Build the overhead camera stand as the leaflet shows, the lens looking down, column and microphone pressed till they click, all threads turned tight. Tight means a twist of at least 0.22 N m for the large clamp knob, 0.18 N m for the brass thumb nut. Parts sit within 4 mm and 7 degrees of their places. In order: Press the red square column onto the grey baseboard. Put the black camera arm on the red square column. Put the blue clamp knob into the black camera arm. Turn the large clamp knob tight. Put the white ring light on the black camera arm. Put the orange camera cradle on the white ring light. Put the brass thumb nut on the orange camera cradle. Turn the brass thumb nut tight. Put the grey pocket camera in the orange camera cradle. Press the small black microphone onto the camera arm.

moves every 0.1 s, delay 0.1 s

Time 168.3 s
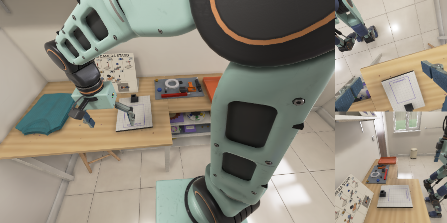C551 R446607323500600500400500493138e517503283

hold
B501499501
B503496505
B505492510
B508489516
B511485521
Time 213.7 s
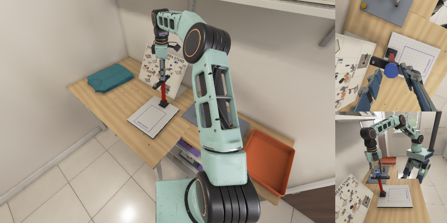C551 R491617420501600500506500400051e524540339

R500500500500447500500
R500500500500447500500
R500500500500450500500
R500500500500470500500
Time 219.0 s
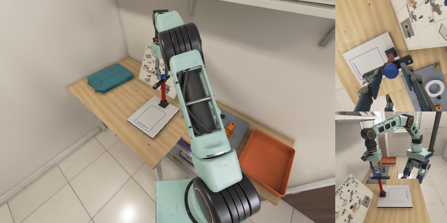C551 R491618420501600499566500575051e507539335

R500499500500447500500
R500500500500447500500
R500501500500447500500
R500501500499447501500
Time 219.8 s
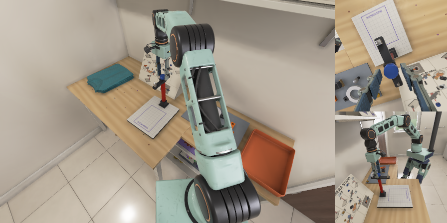C551 R491618420501600499423501563051e514538336

R500500500500447500500
R500499500500447501500
R500500500500447501500
R500501500500447500500
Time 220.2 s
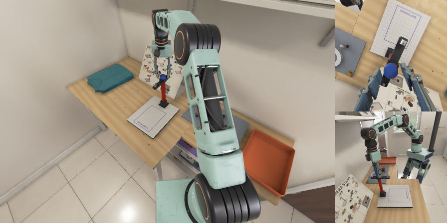C551 R491618420501600500401501488051e517538337

R500501500500447500500
R500500500500447500500
R501500500500447500500
R500500500500447500500
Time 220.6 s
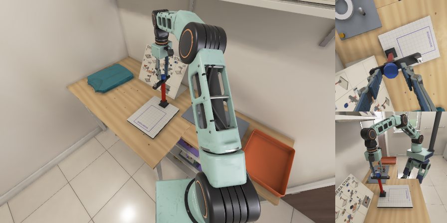C551 R491618420501600500440500420051e521539338

R500500500500447500500
R499500500500447500500
R500500500499447500500
R500500500499447500500
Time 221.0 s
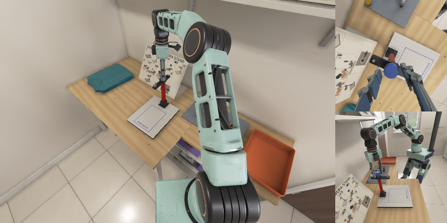C551 R491618420501600500516500401051e524540339

R500500500500447501500
R500500500500447501500
R500500500500459500500
R500501501500481500500
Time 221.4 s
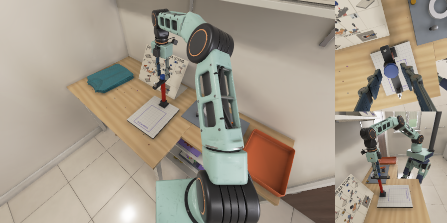C551 R491618420500600499583499444051e527542341

R500500500
hold
R500499500500500500478
hold
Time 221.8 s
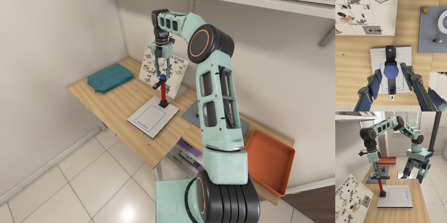C551 R491618420501600499591499459051e527542341

hold
hold
hold
hold
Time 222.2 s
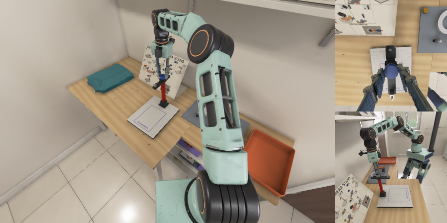C551 R491618420501600499591499459035e527542341

R499501500500512500493e502501500
R499502500500533500504
R500502500500548500500
R500502500500553500500
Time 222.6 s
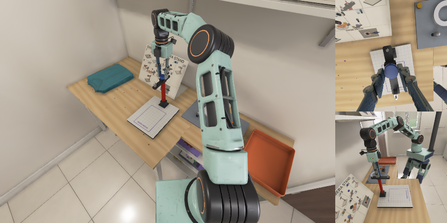C551 R491618420500600499579499439035e527542341

R499502500500553499500
R499502500500554499500
R500502500500554499500
R500502500500553500500
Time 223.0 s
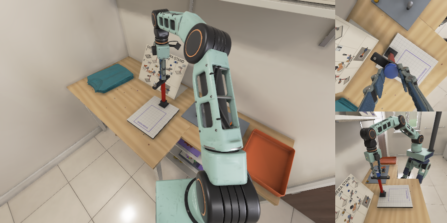C551 R491618420501600500511499401035e524540340

R500502500500554500500
R499502500500554499500
R499502500500553499500
R500502500500553499500
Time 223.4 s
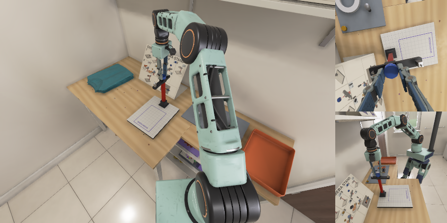C551 R491618420501600500436500423035e520539338

R500502500500554499500
R500502500500554499500
R500502500500553499500
R500502500500554499500
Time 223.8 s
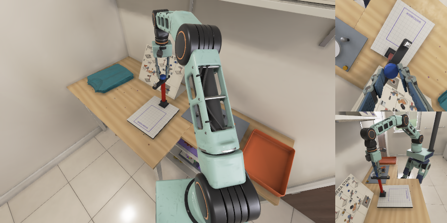C551 R491618420500600499400500492035e517539337

R500502500500554499500
R500502500500553499500
R500502500500554499500
R500502500499554499500
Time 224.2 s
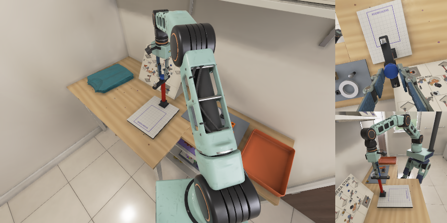C551 R491618420500600500425500567035e513538336

R500502500499554499500
R500502500500553499500
R500502500500553500500
R500502500500553500500
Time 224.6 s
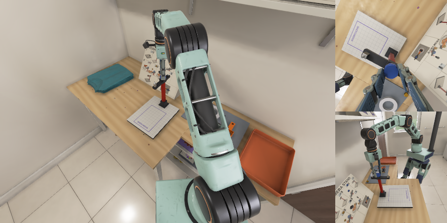C551 R491618420501600500497500600035e509539335

R500502500500553500500
R500502500499554500500
R500502500499542500500
R500502499500520499500
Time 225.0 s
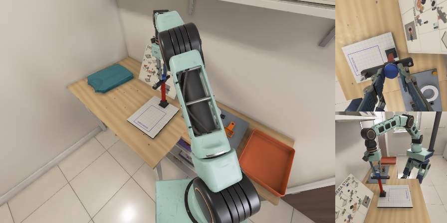C551 R491618420500600500570500572035e506539335

R500502499500505500500
hold
hold
R500502500499500500516
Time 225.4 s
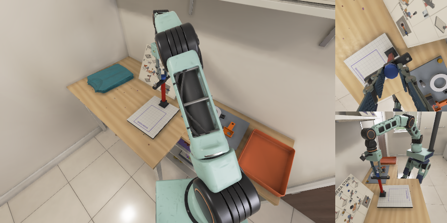C551 R491618420500600500581500558035e505539334

hold
hold
hold
hold
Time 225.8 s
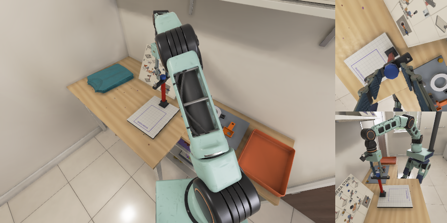C551 R491619420500600499582500558051e505540335

hold
R500499500500488500500
R500499500500466500500
R500499500501451500500
R500499500500447500500
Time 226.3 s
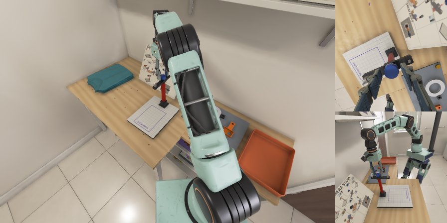C551 R491618420501600499566501575051e506540335

R500499499500447500500e512498503
R500500500500448501500
R501499500500447501500
R500500500500447500500
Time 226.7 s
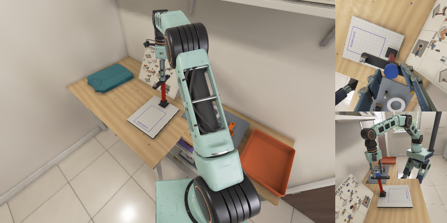C551 R491618420501600500492501600051e511538335

R500501500500447500500
R500501500499447500500
R500500500499447500500
R499500500500447501500
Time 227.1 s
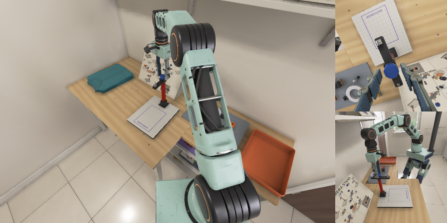C551 R491618420501600500422501563051e514538336

R500500500500447501500
R501500500500447500500
R500500500500447500500
R500500500500446500500
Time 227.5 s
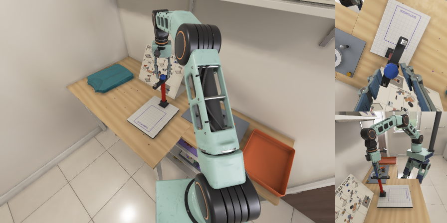C551 R491618420501600500401501488051e517538337

R500500500500447500500
R500501500500447501500
R500500500499447501500
R500500500500447500500
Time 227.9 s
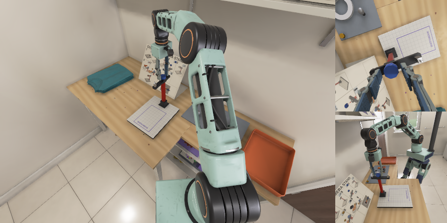C551 R491618420500600500440500420051e521539338

R499500500500447500500
R500500500500447500500
R500500500500447500500
R500500500500447501500
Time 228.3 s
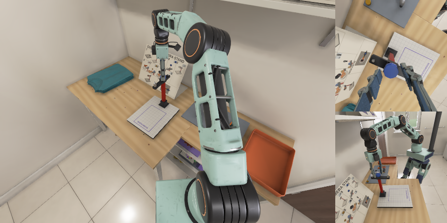C551 R491618420501600500517500401051e524540339

R500500500500448501500
R500500500500448500500
R500500500500459500500
R500500500500480500500
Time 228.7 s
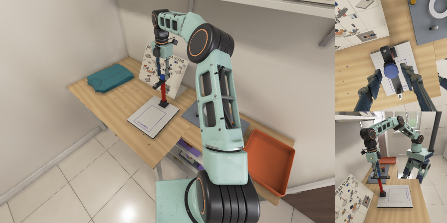C551 R491618420500600500582499443051e527542340

hold
hold
R500500500500501500478
hold
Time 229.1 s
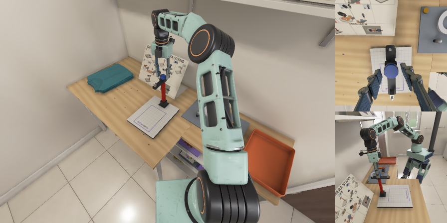C551 R491618420501600499591499459051e528542341

hold
hold
hold
hold
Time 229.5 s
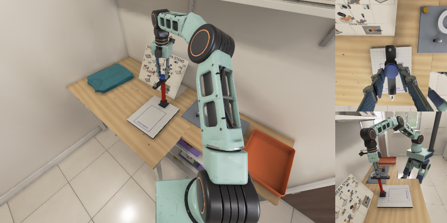C551 R491618420501600499591499458035e528542341

R500501500500512500493
R500501500500533500504
R500502500500548500500
R500502500500553500500
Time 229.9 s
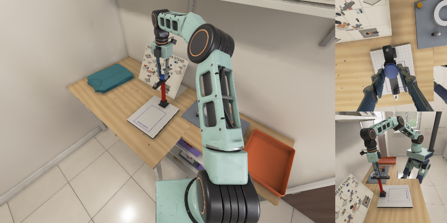C551 R491618420500600499579499439035e527541340

R500502500500553499500
R500502500500554499500e495498498
R500502500500553499500
R500502500500553500500
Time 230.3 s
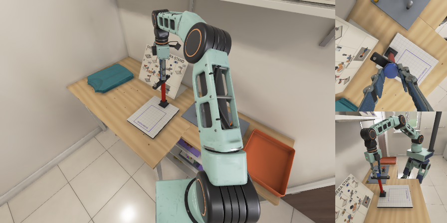C551 R491618420500600500511500401035e524540339

R500502500500554499500
R500502500500554499500
R500502500500553499500
R500502500500553500500
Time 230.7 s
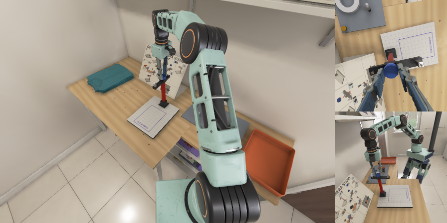C551 R491618420501600500436500423035e521539338

R500502500500553499500
R500502500500553499500
R500502500500552499500
R500502500500554499500
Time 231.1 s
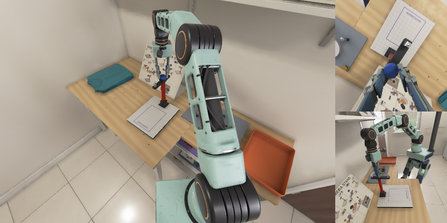C551 R491618420501600500400501492035e517538337

R500502499500553499500
R500502499500553499500
R500502500499553499500
R500502500499554500500
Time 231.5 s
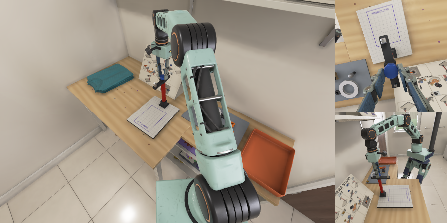C551 R491618420501600500426500567035e513538336

R500502499500553500500
R500502500500553499500
R500502500499553499500
R499502500499553500500
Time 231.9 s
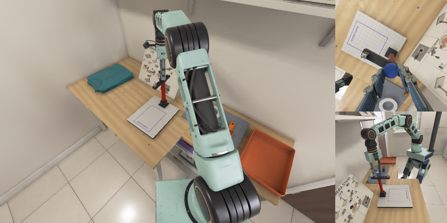C551 R491618420501600500497500600035e510538335

R500502500500553500500
R500502500500553500500
R500501500500541500500
R499501500500520500500
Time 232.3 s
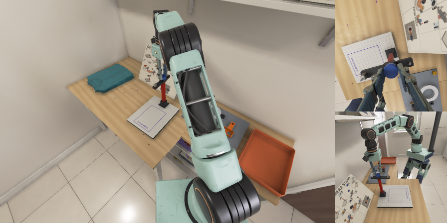C551 R491618420500600500570500572035e506539335

R500501500499505500500
hold
R500501500500500500500
hold
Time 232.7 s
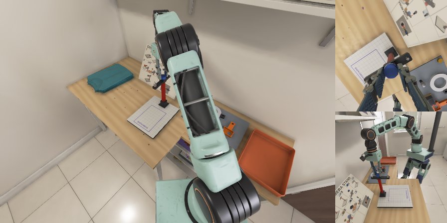C551 R491618420500600499581500558035e505539334

hold
R500501500500500500516
hold
hold
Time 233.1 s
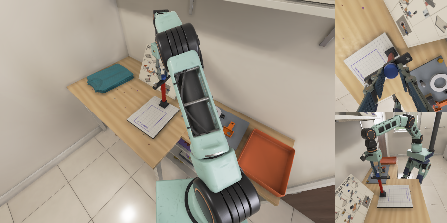C551 R491618420500600499581500558037e505539334

hold
R500500500500488500500
R500499500500467500500
R500498500500452500500
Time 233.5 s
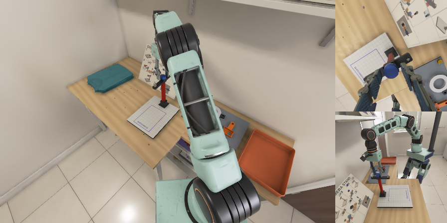C551 R491619420500600499577500564051e506539334

R500499500500447500500
R500500500500447500500
R500500501500446501500
R500500500500447501500
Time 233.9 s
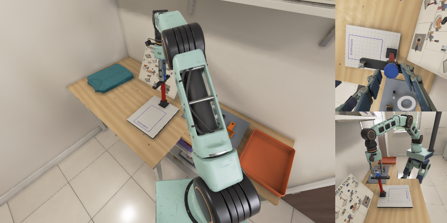C551 R491618420501600500512500599051e509538335

R500500500500447500500
R499500500500447500500
R500500500500447500500
R500501500499447500500
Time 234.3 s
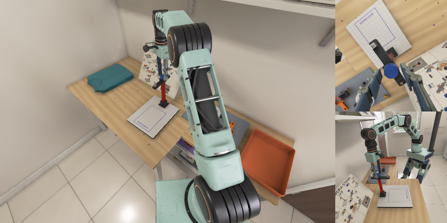C551 R491618420501600500436501577051e512538336

R500500500499447500500
R500501500500447501500
R501500500500446501500e513499502
R500499500500447500500
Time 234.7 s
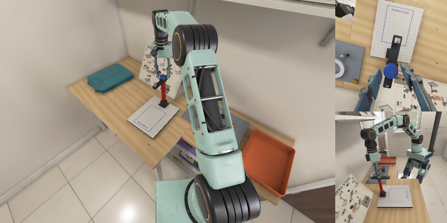C551 R491618420501600499400501507051e516538337

R500500501500447500500
R499500500500448500500
R500500500500447500500
R500500500500447501500
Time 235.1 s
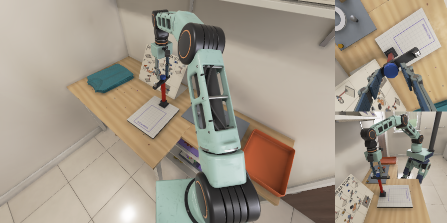C551 R491618420501600500425501433051e520539338

R500500500500447501500
R500500500500447500500
R500501499500446500500
R500501500500447500500
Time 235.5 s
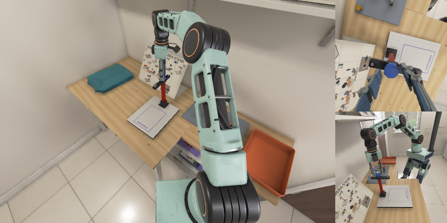C551 R491618420500600500497500400051e523540339

R500500500500448500500
R500500500500447500500
R500500500500447500500
R500500500500459500500
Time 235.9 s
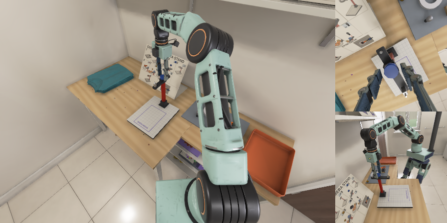C551 R491618420501600500569499428051e526541340

R500500500500480500500
R500500500
hold
R500500500500501500478
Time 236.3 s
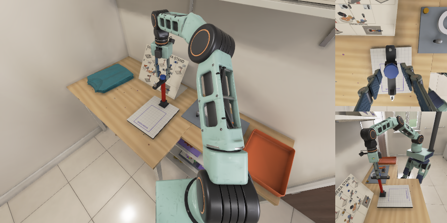C551 R491618420501600500591499459051e528542341

hold
hold
hold
hold
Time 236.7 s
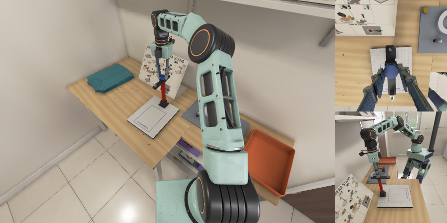C551 R491618420501600500591499458035e528542341

hold
R500500500500512500493
R500501500500533500504
R500502500500548500500
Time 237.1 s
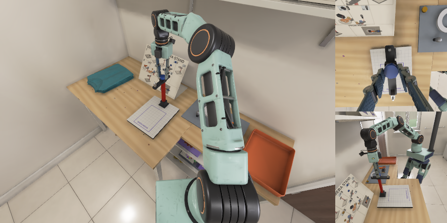C551 R491618420501600500588499452035e527542340

R499503500500552500500
R500503500500553500500
R500504500500553500500
R500505500500554499500e495499499
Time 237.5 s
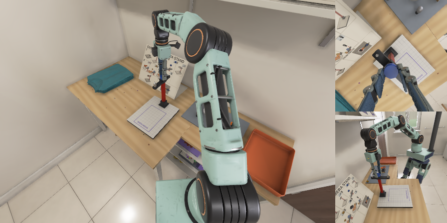C551 R491618420500600500531500405035e524540339

R500506500500553499500
R500506500500552500500
R500506500500554500500
R500506500499553499500
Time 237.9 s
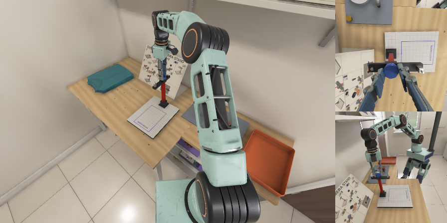C551 R491619420500600500453500412035e522539339

R500506500499554499500
R500506500499553500500
R500506500500553500500
R499506500500553499500
